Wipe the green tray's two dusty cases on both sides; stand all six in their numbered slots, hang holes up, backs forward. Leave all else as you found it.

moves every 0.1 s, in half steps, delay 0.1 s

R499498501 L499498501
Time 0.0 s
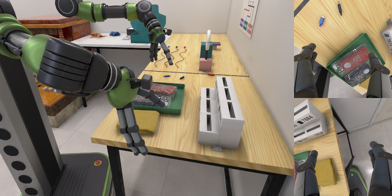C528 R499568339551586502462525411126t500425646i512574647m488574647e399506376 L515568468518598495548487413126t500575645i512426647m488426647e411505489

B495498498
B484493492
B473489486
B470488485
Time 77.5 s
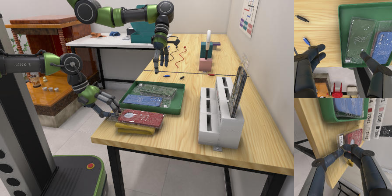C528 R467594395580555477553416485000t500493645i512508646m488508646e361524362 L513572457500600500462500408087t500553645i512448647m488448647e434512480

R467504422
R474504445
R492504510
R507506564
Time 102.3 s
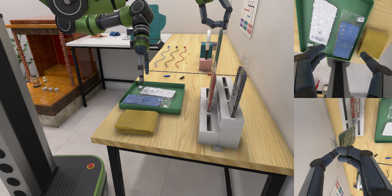C528 R561524417540592496413539530000t500485648i512494633m488494633e443500396 L493569422500600495489495401088t500553645i512448647m488448647e413521473

R531518493 L491518478508530500500
R516514496496498498500 L496510487
hold
hold
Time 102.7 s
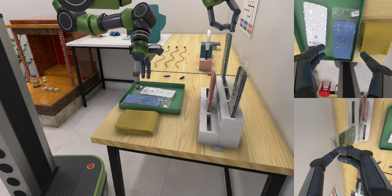C528 R567527416540591489412541523000t500485648i512494633m488494633e448494398 L492572418500600500473500404088t500553645i512448647m488448647e417519470

R497498500 L497498500
hold
L499502501501500499500
R504504496504500499500 L501522507506500497500
R507510493509498498500 L502544517512500495500
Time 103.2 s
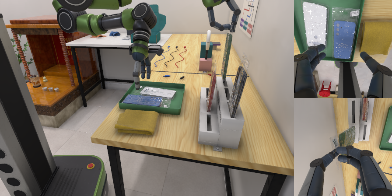C528 R567527416540591489412542523000t500485648i512494633m488494633e448494398 L492572418500600500472500404088t500553645i512448647m488448647e417519470

R512516492511498498500 L505566526517500495500
R510520493510498496500 L506576527517500495500
R504522496 L505568523514500495500
R501522499 L502552514
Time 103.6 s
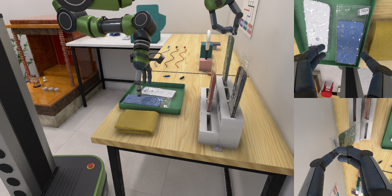C528 R569529415541591494412541525000t500485648i512494633m488494633e448494396 L493581422502600508472508404088t500553645i512448647m488448647e418519469

R497522500 L500532508
R497518500 L497516506
R497512500 L500506508501500499500
L501504513
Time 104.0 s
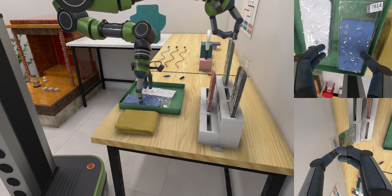C528 R569533415542591495413542525000t500485648i512494633m488494633e448495395 L494588424503599511472512405088t500553645i512448647m488448647e418519469

L503504519
L505504523
L502504523t500498501
L502502520t500497501
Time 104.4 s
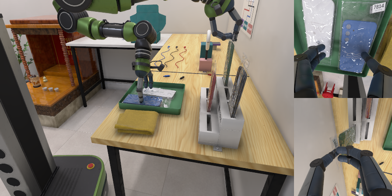C528 R569534415542591495413542525000t500485648i512494633m488494633e448495395 L495588426504599511472511405090t500555645i512448647m488448647e418519470

L499500514
L500496508503500500500t500496501
L497490503t500496500
L496484498500500500500
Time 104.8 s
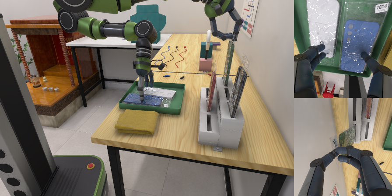C528 R570534415542591495413542525000t500485648i512494633m488494633e448495396 L495588428504599511472511405089t500554646i512448647m488448647e418519471

L494484487494500503500t500499500
L493490477489500502500t500501500
L491498470484500504500t500502500
L490506468483500505500
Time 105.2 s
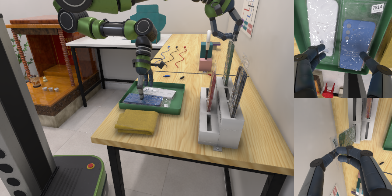C528 R570534415542591495413542525000t500485648i512494633m488494633e448495396 L495586427503600509472509404086t500552646i512448647m488448647e418519471

L493514474487500504500
L494520484491500502500
L495524491
L497524497
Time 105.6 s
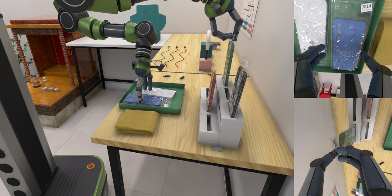C528 R570534415542591495413542525000t500485648i512494633m488494633e448495396 L493588422500600501472501404088t500553646i512448647m488448647e418519470

L497518500
hold
hold
hold
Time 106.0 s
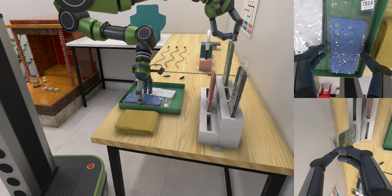C528 R570534415542591495413542525000t500485648i512494633m488494633e448495396 L493592422500600500472500404088t500553646i512448647m488448647e419519470

R497502500 L497500497i500504500m500504500
R497508500 L496500496i500512500m500512500
R497514500 L497498494
R496518498 L496498496t500496500i500501500m500501500
R496518498 Lt500491500i500499500m500499500
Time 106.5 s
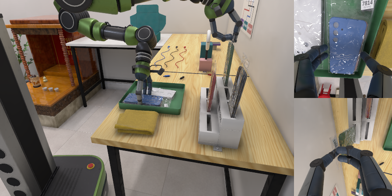C528 R570535415542591495413542525000t500485648i512494633m488494633e448495396 L493592422500600500472500404080t500554646i512456647m488456647e419519470

R496520498 Li500498500
R497518500 Lt500492500i500504500m500504500
R497516500 Li500506500m500506500
L499498499
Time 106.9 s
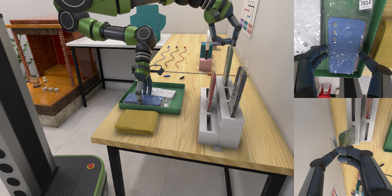C528 R569539415542591495413542525000t500485648i512494633m488494633e448495395 L493592421500600500472500404078t500548645i512454647m488454647e419519470

Lm500506500
L499496499m500506500
Lt500493500i500507500m500507500
L497496500
L497496500
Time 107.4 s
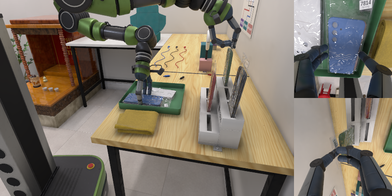C528 R569540415542591495413542525000t500485648i512494633m488494633e448495395 L493592421500600500472500404076t500548645i512455647m488455647e419519470

hold
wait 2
Rt500510496i500500501m500500501 L499492501
Rt500499500i500499500m500499500 L499486501
R497498500t500498500i500501500m500501500 L499472501
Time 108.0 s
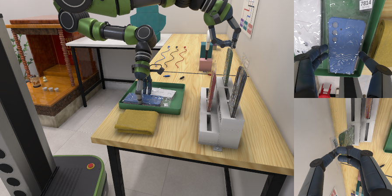C528 R569540415542591495413542525000t500485648i512494633m488494633e448495395 L493591421500600500472500404076t500548645i512455647m488455647e419519470

Rt500497500i500502500m500502500 L499458501
Rt500497500i500504501m500504501 L501432501499506493500
R496494501t500491499i500513506m500513506 L504414504499512484500
R490484501t500490498i500522510m500522510 L505406512497516476500
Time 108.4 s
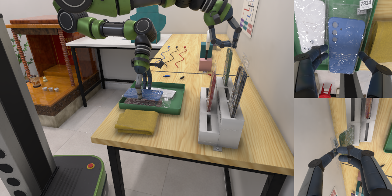C528 R570540415542591495413542525000t500481648i512497634m488497633e448495395 L493583421502600500471500404076t500548645i512455647m488455647e418519471

R482470501501500501500t500493498i500522510m500522510 L505410517493520469500
R466452501504502502500t500498498i500517507m500517507 L508418520493524463500
R450440499508504506500i500510504m500510504 L512424522496526460500
R428442493518508514500i500506503m500506503 L513430520500528459500
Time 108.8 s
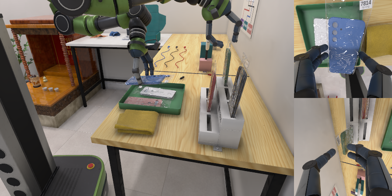C528 R566535415541591496412541526029t500473646i512520644m488519644e446497395 L495569424520598495460503408076t500548645i512455647m488455647e411522473

R412452483530512524500i500504502m500504502 L516436518505530461500
R396468473541516533500 L516442515509530462500
R387480465549518542500 L519446515512530462500
R381492459556520549500 L518452514513530464500
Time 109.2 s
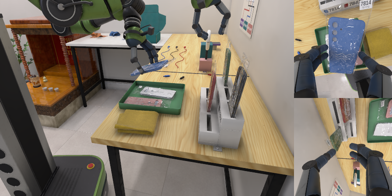C528 R552528413530595510411524538034t500474645i512524647m488524647e440503392 L499558427540591492447516417076t500548645i512455647m488455647e407523476

R379500456561518552500 L516456512514530465500
R383506458561518552500 L515460511514528468500
R390510460559516549500 L514464509513524469500
R405514465550514543500 L511470506510522472500
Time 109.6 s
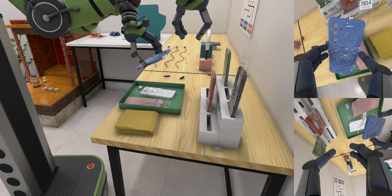C528 R532528407507592540414485549034t500474645i512524647m488524647e435509383 L502551429556582490439533428076t500548645i512455647m488455647e404524476

R425514471544510536500 L507476505507518478500
R451510482530506524500 L504482504505512485500
hold
hold
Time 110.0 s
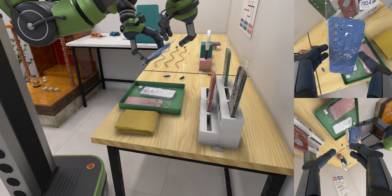C528 R521530403494580559422459547034t500474645i512524647m488524647e431512376 L504547429564576487437543435076t500548645i512455647m488455647e402524477

R496500498 L499498501
hold
hold
hold
R490506512
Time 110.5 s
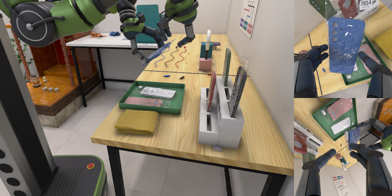C528 R520530403493579561423457547034t500474645i512524647m488524647e431512375 L504547430565575487437544436076t500548645i512455647m488455647e402524477

R483516526
R476524539
R474526543
R476524539
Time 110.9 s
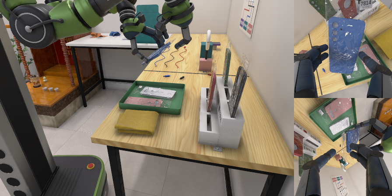C528 R518533407493579561423457547034t500474645i512524647m488524647e429514376 L504547430565575487437544436076t500548645i512455647m488455647e402524477

R479520533
hold
R491506511
hold
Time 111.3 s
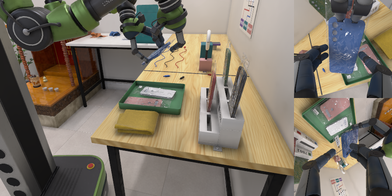C528 R515536412493579561423457547034t500474645i512524647m488524647e425515378 L504547430565575487437544436076t500548645i512455647m488455647e402524477

hold
hold
Rt500508500i500492500m500490500
Rt500518499i500480494m500479493
Rt500518498i500479492m500480492
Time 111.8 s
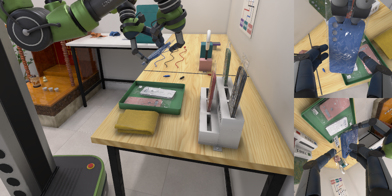C528 R515537412493579561423457547027t500477645i512521647m488520647e425516378 L504547430565575487437544436076t500548645i512455647m488455647e402524477

Rt500516497i500480491m500480491
Rt500511498i500484492m500483491
Rt500513496i500483490m500484491
Rt500519493i500483488m500483488
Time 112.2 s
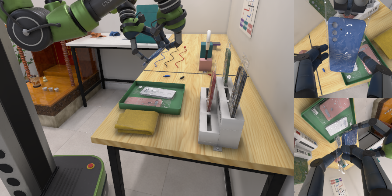C528 R515537412493579561423457547000t500489646i512502640m488502639e425516378 L504547430565575487437544436076t500548645i512455647m488456647e402524477

Rt500521492i500483488m500483488
Ri500483487m500483487 Lt500492500
Lt500492499i500505499m500506499
Lt500499500i500499500m500499500
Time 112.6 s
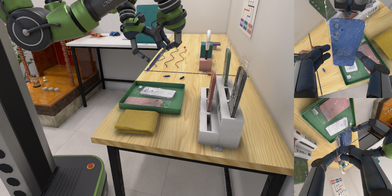C528 R515537412493579561423457547000t500488647i512499637m488499637e425516378 L504547430565575487437544436062t500541645i512461647m488461647e402524477

Li500499500m500499500
hold
hold
Lt500508500i500492500m500492500
Lt500513500i500487500m500487500
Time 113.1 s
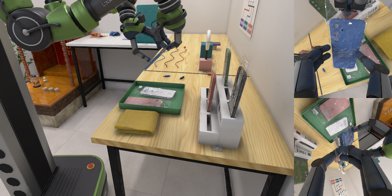C528 R515537412493579561423457547000t500488648i512497636m488497636e425516378 L504547430565575487437544436062t500540645i512461647m488461647e402524477

hold
hold
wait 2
L497496500
L493492501
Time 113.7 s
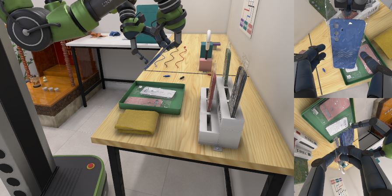C528 R515537412493579561423457547000t500488648i512497636m488497636e425516378 L504547430565575487437544436087t500553645i512449647m488449647e402524477

L484484504499498501500
L474474507498498504500
R507498499494498497500 L474476513498492513500
R523496498485496489500 L485490519499484528500
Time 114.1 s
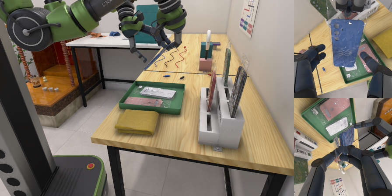C528 R515537412493579561423457547000t500488648i512497636m488497636e425516378 L502545430564576487437543435087t500553645i512448647m488449647e401525477

R543496499474492480500 L505522526498472545500
R559496503463488474500 L527560532496462561500
R570498509453484467500 L538584536494458565500
R577496516446482462500 L540592534493460561500
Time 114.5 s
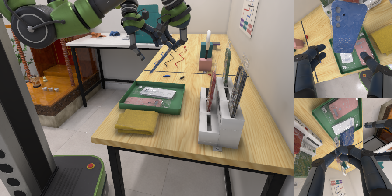C528 R521537411497586550418470548000t500487648i512497636m488497636e428514381 L502548434548588494439529426087t500553645i512448647m488448647e409523476

R580494525442480458500 L531584531493464552500
R578492532441480456500 L523576525494470541500
R575494534441480456500 L518564519496476534500
R572498537445482458500 L515556513497482527500
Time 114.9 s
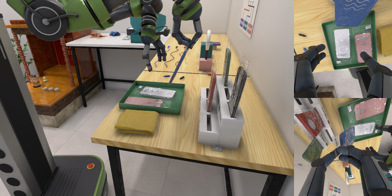C528 R535537414513597522410503543000t500487648i512496635m488496635e432511388 L508563439519598498450508414087t500553645i512448647m488448647e422518475

R568504533449484462500 L512546510498488521500
R562508530458486468500 L511540506499492517500
R553514519470488476500 L506530503502494514500
R542520508 L503522500504496510500
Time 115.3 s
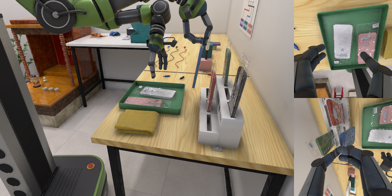C528 R547537419533594495410532529000t500487648i512496634m488496634e434507395 L510571441505600497457500410087t500553645i512448647m488448647e429514475

R528520498 L500512500505496506500
R516512496 L499506499
hold
hold
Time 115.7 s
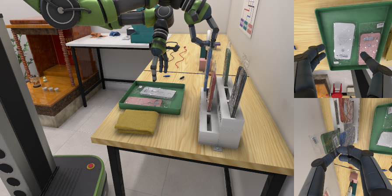C528 R553540419538592490411540523000t500487648i512496634m488496634e436505397 L510575441500600500459500409087t500553645i512448647m488448647e432512474

hold
hold
R493500498501500499500
R489502499504500499500
R486502502506500497500
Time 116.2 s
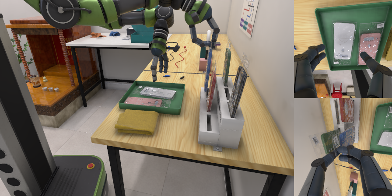C528 R553541419539592490411540523000t500487648i512496634m488496634e436505397 L510575441500600500459500409087t500553645i512448647m488448647e433512474

R486502502506500497500
hold
hold
hold
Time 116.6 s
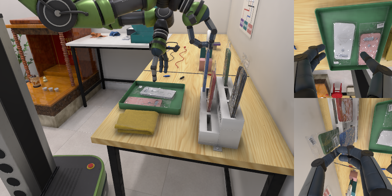C528 R552541420540591493412540524000t500487648i512496634m488496634e434507396 L510575441500600500459500409087t500553645i512448647m488448647e433512474

R497498500
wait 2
R506498497 L494520500
R514500495 L493544501500498500500
R520502492 L490568501500496500500
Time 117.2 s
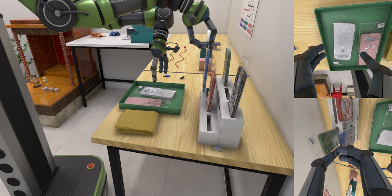C528 R552541420540591493412540524000t500487648i512496634m488496634e434507396 L510576441500600500459500409087t500553645i512448647m488448647e433512474

R520506492503500500500 L490580501
R514510495 L493576501499496499500
R509512498 L493566501
R503516497 L494548500
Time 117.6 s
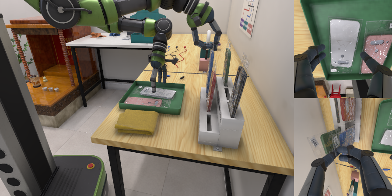C528 R556543419540592494412540525000t500487648i512496634m488496634e437505396 L509589441499600500461500408087t500553645i512448647m488448647e433512474

R499518499 L494534500
R497518497 L496518501
R497516500 L497508500
hold
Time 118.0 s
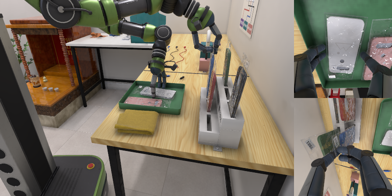C528 R556546419540592494412540525000t500487648i512496634m488496634e437505396 L509595442500600500462500408087t500553645i512448647m488448647e435511474

R497504500
hold
hold
R496502498 Lt500496500i500504500m500504500
R497508497 Lt500488500i500512500m500512500
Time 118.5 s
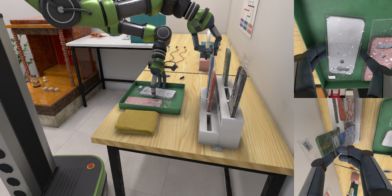C528 R556547419540592494412540525000t500487648i512496634m488496634e437505396 L509595442500600500462500408087t500553645i512448647m488448647e435511474

R499514499 Lt500498500i500501500m500501500
R497518500 Lt500497500i500502500m500502500
R497518500 Lt500496500i500502500m500502500
R497520500
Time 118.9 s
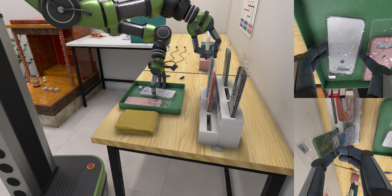C528 R556549419540592494412540525000t500487648i512496634m488496634e437505395 L509595441500600500462500408079t500549645i512452647m488452647e435511474

R497518500 Lt500494500i500505500m500506500
R497514500 Lt500494500i500506500
R497508500
L497498500t500494500
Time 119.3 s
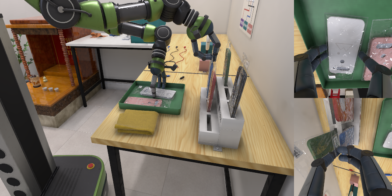C528 R556553419540592494412540525000t500487648i512496634m488496634e437505396 L509595441500600500462500408077t500548645i512453646m488453646e435511474

L497496500
hold
L497496500
Lt500492500i500506500m500506500
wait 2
Rt500512496i500498500m500498500 L499492499
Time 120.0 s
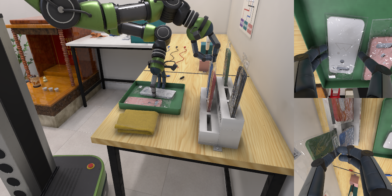C528 R556553419540592494412540525000t500487648i512496634m488496634e437505396 L509594442500600500462500408076t500547645i512454647m488454647e434511474

Rt500500499i500499500m500499500 L499484499
Rt500498500i500501500m500501500 L497470500
Rt500497499i500503500m500503500 L497454500
Rt500497499i500504500m500504500 L497438500500494500500
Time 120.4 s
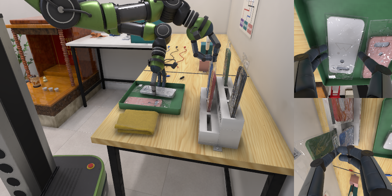C528 R556553419540592494412540525000t500484649i512496635m488496635e437505396 L509592441500600500462500408076t500547645i512454647m488454647e434511474

R494492500t500491499i500513505m500513505 L499426499500488500500
R489478499t500487498i500523509m500523509 L497424497499476499500
R477462502t500491498i500522509m500522509 L496428496494466500500
R456444502506504500500i500515507m500515507 L497436494492456500500
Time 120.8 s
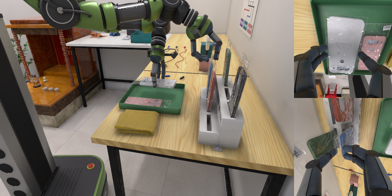C528 R555551419540592494412540525021t500475647i512512641m488512641e437505395 L509580441501600499470499405076t500547645i512454647m488454647e430514475

R435432500513512502500t500500499i500508503m500508503 L499442493489448499500
R413436493525522504500i500504502m500504502 L500448492487440498500
R399444487538530506500t500501500 L500454492486434499500
R388458475548540508500i500502501m500502501 L499458490483430499500
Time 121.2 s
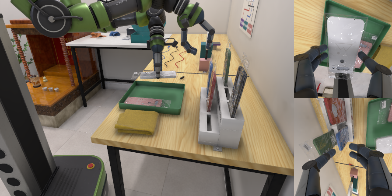C528 R545541419539592499414537535034t500473646i512524646m488524646e430510394 L509571440502600493499493400076t500547645i512454647m488454647e423517477

R381468468555548510500 L501462489479430500500
R379480462560556510500 L499466487475430499500
R379492459566562510500 L498470486470430500500
R380502455567566511500 L498472486467432500500
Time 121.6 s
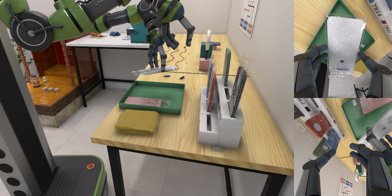C528 R526536414538591518426517565034t500474646i512525647m488525647e417518388 L509565438506598483538482409076t500547645i512454647m488454647e415521479

R383510452569568513500 L498474486465434500500
R389518455569570513500 L496476484463438498500
R399526457567570514500 L495476483462442500500
R408530462563566513500 L495478483460448498500
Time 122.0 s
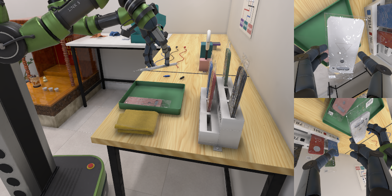C528 R507538408543582537457483588034t500474646i512525647m488525647e402524380 L509561435515593468568467435076t500547645i512454647m488454647e406524480

R421534467559562514500 L495478483460454498500
R436534475549552512500 L494480484463462498500
R451530479541542509500 L492482485469472499500
R469520487525526507500 L496488490479482500500
